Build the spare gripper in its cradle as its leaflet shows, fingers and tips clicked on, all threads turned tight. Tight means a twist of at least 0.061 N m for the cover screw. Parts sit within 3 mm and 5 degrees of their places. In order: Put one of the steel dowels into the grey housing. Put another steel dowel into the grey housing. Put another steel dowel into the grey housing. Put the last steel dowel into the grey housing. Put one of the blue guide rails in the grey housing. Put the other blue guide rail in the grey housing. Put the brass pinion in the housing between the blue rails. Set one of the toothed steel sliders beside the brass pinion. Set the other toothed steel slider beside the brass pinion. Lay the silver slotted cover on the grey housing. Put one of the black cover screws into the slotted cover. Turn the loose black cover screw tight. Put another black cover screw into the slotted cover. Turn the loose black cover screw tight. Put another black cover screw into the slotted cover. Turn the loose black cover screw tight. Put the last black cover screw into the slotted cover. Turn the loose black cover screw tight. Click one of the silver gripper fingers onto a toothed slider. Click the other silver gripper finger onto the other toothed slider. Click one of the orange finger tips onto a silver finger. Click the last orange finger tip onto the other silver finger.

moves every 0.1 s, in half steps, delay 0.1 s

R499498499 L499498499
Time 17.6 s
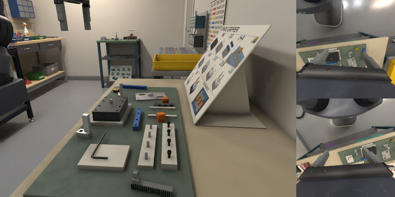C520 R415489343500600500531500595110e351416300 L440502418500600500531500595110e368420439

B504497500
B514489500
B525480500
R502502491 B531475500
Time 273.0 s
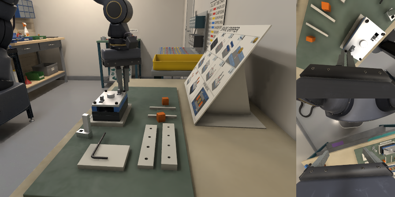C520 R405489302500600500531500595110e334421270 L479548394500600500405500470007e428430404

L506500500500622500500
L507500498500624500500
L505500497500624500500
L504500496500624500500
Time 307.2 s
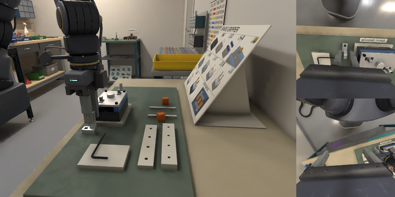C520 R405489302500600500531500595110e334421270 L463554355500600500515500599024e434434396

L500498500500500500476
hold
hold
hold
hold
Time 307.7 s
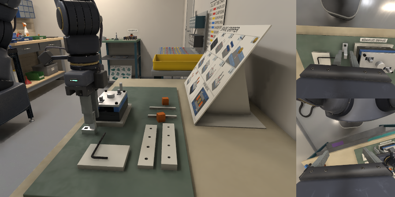C520 R405489302500600500531500595110e334421270 L463554355500600500515500599010e434434395

hold
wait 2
L499486501
L499472501
L500446506
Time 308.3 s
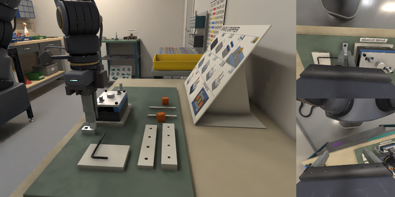C520 R405489302500600500531500595110e334421270 L463553355500600500515500599009e434434396

L505426512
L517414532500498500500
L529422552500496500500
L538450569500494500500
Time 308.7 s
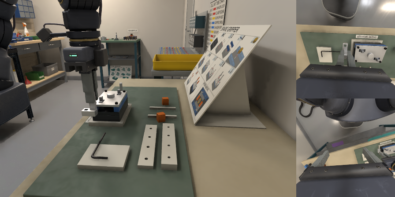C520 R405489302500600500531500595110e334421270 L465540358500600500514500599009e426429402

L541478571500494500500
L533496556501494501500
L521498537
L507498517
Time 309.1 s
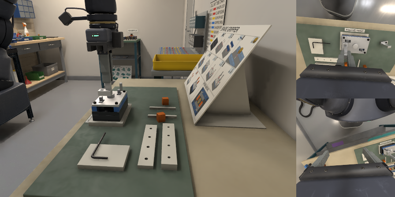C520 R405489302500600500531500595110e334421270 L472534371500600500510500599009e423428409

L500498506
hold
hold
hold
hold
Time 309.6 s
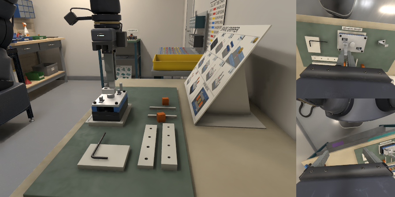C520 R405489302500600500531500595110e334421270 L474533373500600500509500600009e423428410

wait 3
L490500499
L483500498
L481500497
L483500498
L487504499
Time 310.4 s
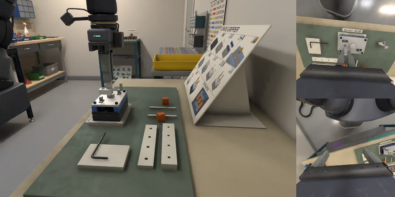C520 R405489302500600500531500595110e334421270 L471534373500600500509500600009e422427410

L493506499
L497508500
L499510499
L499510501
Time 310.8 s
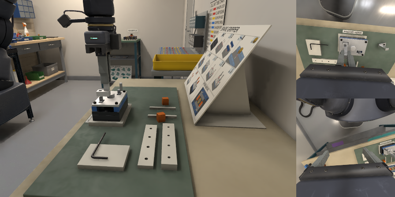C520 R405489302500600500531500595110e334421270 L470535373500600500509500600009e422427410

L499508501
hold
hold
hold
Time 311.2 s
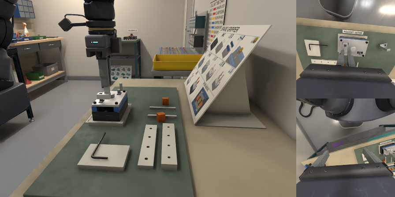C520 R405489302500600500531500595110e334421270 L470537373500600500509500600009e423428410

L497504500
L497510500
L499514501
L499516501
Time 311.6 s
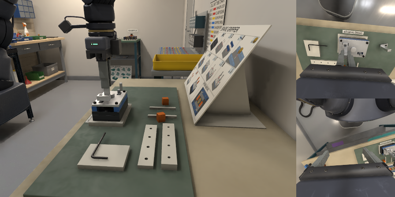C520 R405489302500600500531500595110e334421270 L470539373500600500510500600009e424428409

L499518501
L497522500
L496522502
hold
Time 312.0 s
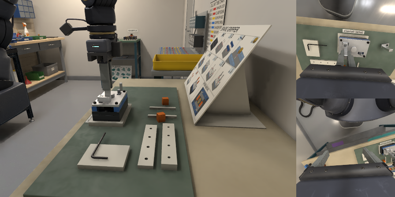C520 R405489302500600500531500595110e335421270 L471539373501600500509500600009e425429409

hold
L492510503
L493502502500500500500
L493496502500500497500
L496492502500500494500
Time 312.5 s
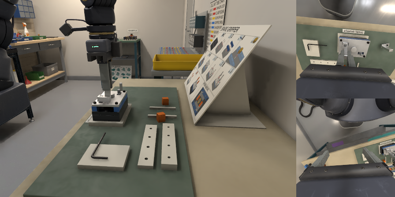C520 R405489302500600500531500595110e335421270 L470539373501600500510500600009e424428409

hold
hold
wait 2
L500498500
hold
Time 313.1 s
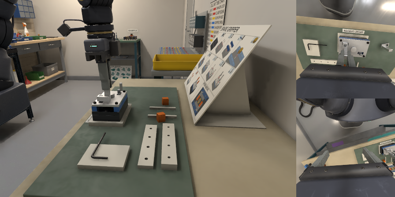C520 R405489302500600500531500595110e334421270 L470539373503600499509500600009e423428409

L499500501500500500510
L497500500500500500508
hold
hold
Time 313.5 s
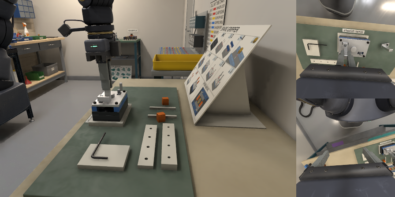C520 R405489302500600500531500595110e334421270 L470539373503600499509500600016e423428409

hold
hold
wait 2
L497488500
L497472500
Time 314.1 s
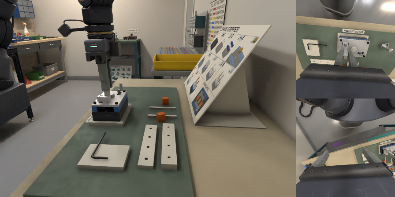C520 R405489302500600500531500595110e334421270 L470539373503600499509500600017e423428409

L499446501
L499430507500494500507
L501438533500462500500
L501462562500428500500
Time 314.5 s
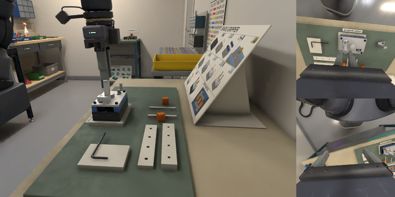C520 R405489302500600500531500595110e334421270 L470530373504600499508500600017e417425411

L502482582500408503500
L504492586500402503500
L504498586499402501500
L502498588499400501500
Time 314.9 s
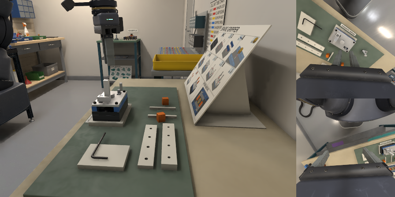C520 R405489302500600500531500595110e334421270 L471525388502600501453500588024e411423415

L501500586499402501500
L502506585500402500500
L502526582500406500500e508506512
L503546578499410501500
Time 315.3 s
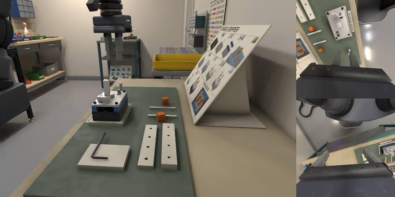C520 R405489302500600500531500595110e334421270 L472525405501600501407500536024e408423417

L504562559499432499500
L501568538500456497500
L498558517501478499500
L498536506
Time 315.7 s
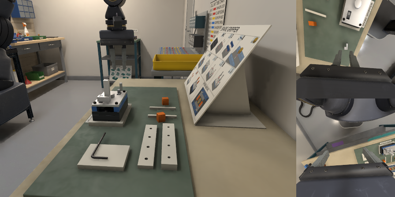C520 R405489302500600500531500595110e334421270 L473539418500600500401500485024e417426418

L497516500500500500500
hold
hold
hold
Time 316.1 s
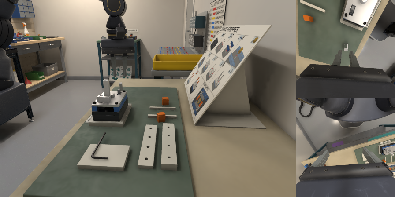C520 R405489302500600500531500595110e334421270 L473542419500600500401500484024e418427418

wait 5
L500512500500496500500
L500526500500494500500
L500540500
L499544501
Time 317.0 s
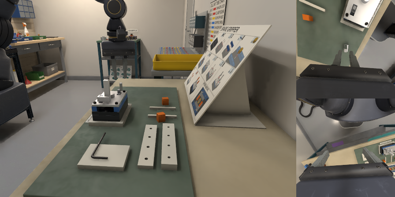C520 R405489302500600500531500595110e334421270 L473545419500600500402500482024e420428418

L497542500
L497532500
L499516499
hold
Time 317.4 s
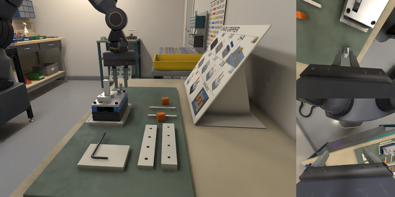C520 R405489302500600500531500595110e334421270 L473553419500600500402500481024e426432417

L499498499
L497498500500498500476
hold
hold
hold
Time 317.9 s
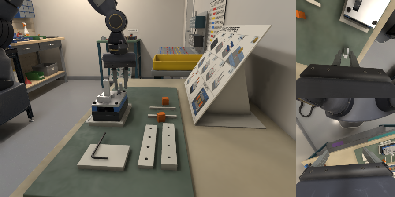C520 R405489302500600500531500595110e334421270 L473554419500600500402500481014e427432417

hold
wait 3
L499488499
L499472499499504499500
L501444493499514499500
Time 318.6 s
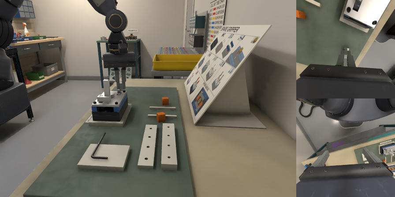C520 R405489302500600500531500595110e334421270 L473554419500600500402500481009e426432417

L500426482500528500500
L505422464503556500500
L507430450501584501500
L509452441500598500500
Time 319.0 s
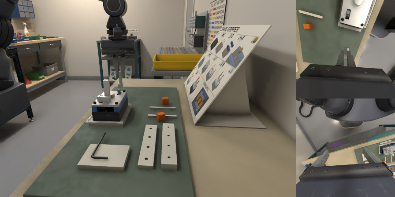C520 R405489302500600500531500595110e334421270 L474541415500600500400500502009e418427417

L511470440500602500500
L509486441500600500500
L509494441500600500500
L509498439500600500500
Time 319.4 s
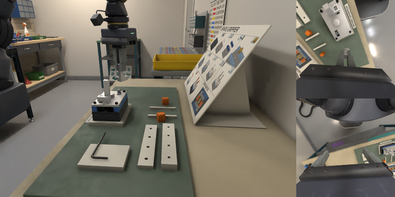C520 R405489302500600500531500595110e335421270 L476533403500600501425500566009e416426417

L509498441500596500500
L508498449500588500500
L507498458500572500500
L502498470500550500500
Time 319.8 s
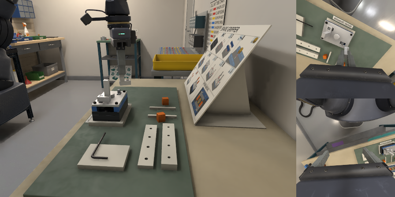C520 R405489302500600500531500595110e334421270 L479533391500600501483500598009e420428416

L500498482500532500500
L499498492
hold
L499500499500500500500
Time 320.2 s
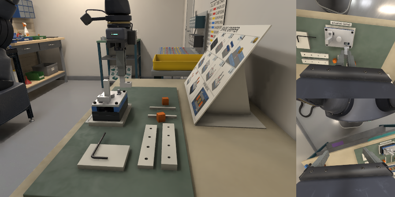C520 R405489302500600500531500595110e334421270 L479533387500600501509499600009e422429415

hold
L499498501
hold
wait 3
L489500501
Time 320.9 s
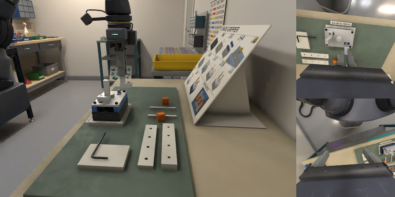C520 R405489302500600500531500595110e334421270 L479533387500600501509499600009e422429415

L480500501
L470498503
L468498503
L469500505
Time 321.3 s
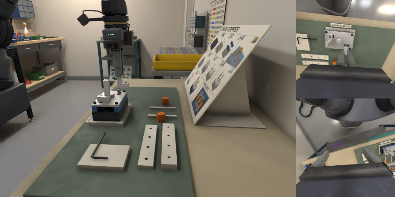C520 R405489302500600500531500595110e334421270 L476534387500600501509499600009e420428416

L476500503
L485504502500502500500
L493506499
L497508500
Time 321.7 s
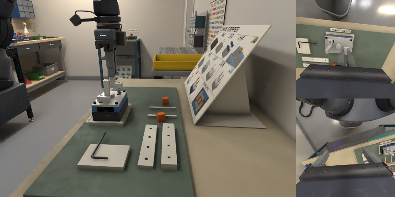C520 R405489302500600500531500595110e334421270 L472534388500600500509499600009e417426416

L497508500e507506507
L497508500
L499508501
hold
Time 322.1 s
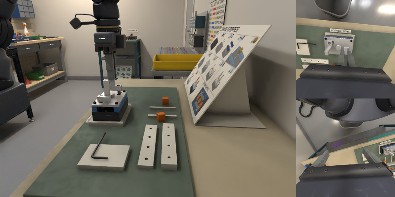C520 R405489302500600500531500595110e334421270 L471536388500600501510499600009e419427417

hold
hold
L497504500
L497510500
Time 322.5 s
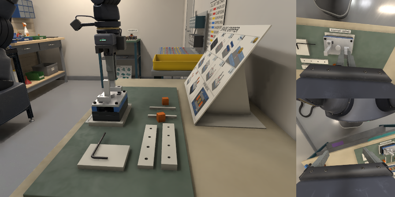C520 R405489302500600500531500595110e334421270 L472537388500600500510499600009e419428417

L497514500
L497516500
L497518500
L497522500
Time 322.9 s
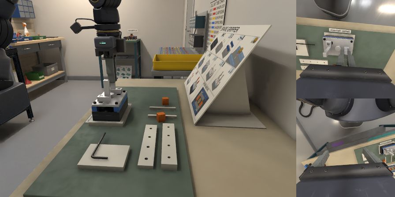C520 R405489302500600500531500595110e335421270 L471539388501600501510499600009e420428417

L499522501
hold
hold
L499510501
L499502501
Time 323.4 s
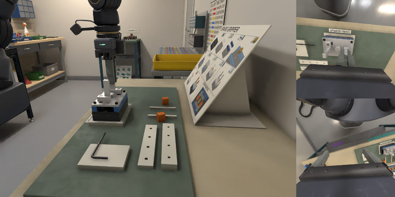C520 R405489302500600500531500595110e334421270 L471539388501600500510499600009e421428417

L497496500499500504500
L497492500499500507500
L496490499500500506500
hold
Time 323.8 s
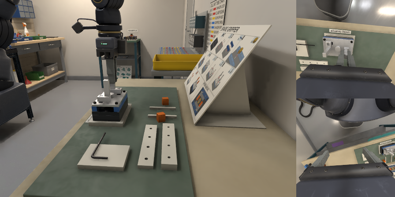C520 R406489302500600500531500595110e334421270 L472539388497600500510500600009e422429417

L494494500
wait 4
L496498502
hold
L494500500501500501510
L496500499501500501508
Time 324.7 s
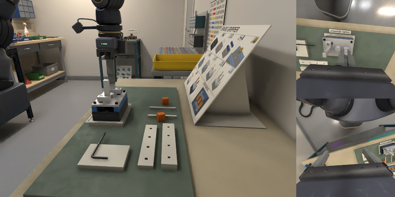C520 R405489302500600500531500595110e334421270 L471539388498600500510500600009e421429417

hold
hold
L497498500
hold
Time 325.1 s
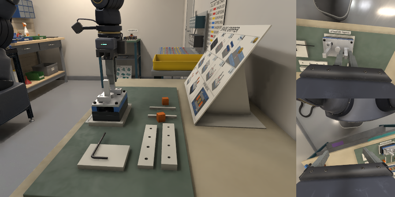C520 R405489302500600500531500595110e334421270 L471539388497600501510500600017e422429417

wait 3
L499486501
L499470501
L500442500500498500500
L509426502500496500514
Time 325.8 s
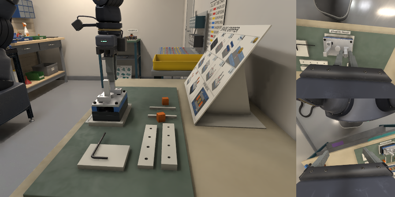C520 R405489302500600500531500595110e334421270 L471537388497600501510500600017e420428417

L548438516499490499500
L587464529500482497500
L611488537501476499500
L614498537500476497500
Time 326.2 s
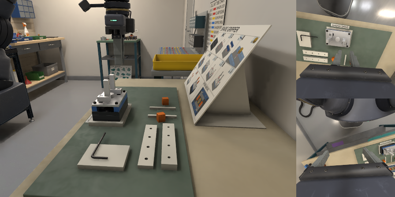C520 R405489302500600500531500595110e334421270 L483525392498600500500500600031e423429417

L610512536500476497500
L603528535500476497500
L587560529500480497500
L565586520500486497500
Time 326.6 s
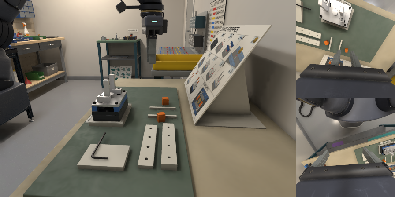C520 R405489302500600500531500595110e334421270 L503527398499600500485500599031e434437415

L538596512500492497500
L520590507
L506568502501498499500
L500542500
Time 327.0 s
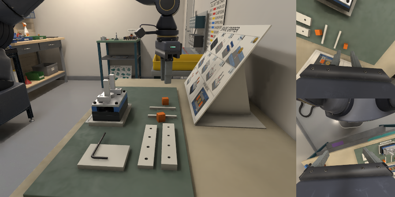C520 R405489302500600500531500595110e334421270 L514547402499600499478500598031e447451414

L499520499
hold
hold
hold
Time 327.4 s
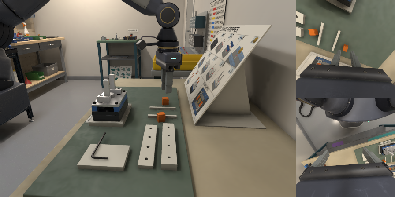C520 R405489302500600500531500595110e334421270 L514551402500600500478500598031e448452413

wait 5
L496508499500508500500
L494518498499516499500
L494532498500518500500
L496540499501514499500
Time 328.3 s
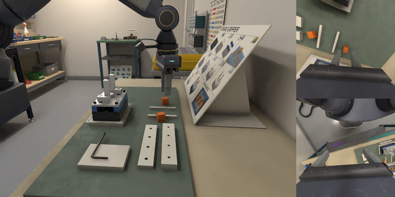C520 R405489302500600500531500595110e334421270 L513554401500600499485501599031e448453414

L497540500
L499528501
L497514500
hold
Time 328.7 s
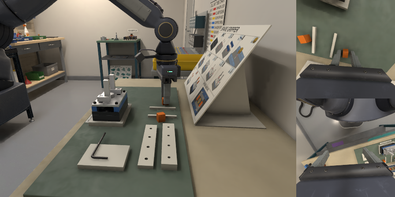C520 R405489302500600500531500595110e334421270 L513561401500600500489500599031e450456414

L499498499
L499498499500500500469
hold
hold
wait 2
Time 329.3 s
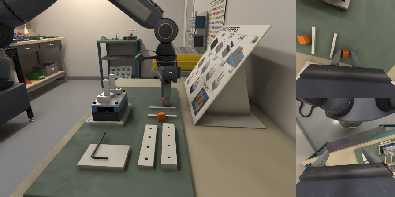C520 R405489302500600500531500595110e334421270 L513561401500600500489500599031e451457413

hold
hold
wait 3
L497486500
L497468500e491488508
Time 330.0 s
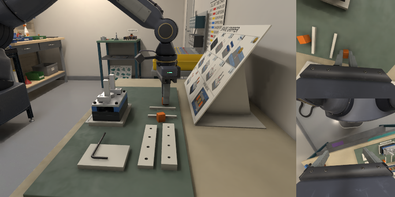C520 R405489302500600500531500595110e334421270 L513561401500600500489500599016e451457413

L496438499
L491416498
L480396493500504500500
L464390487500506500500
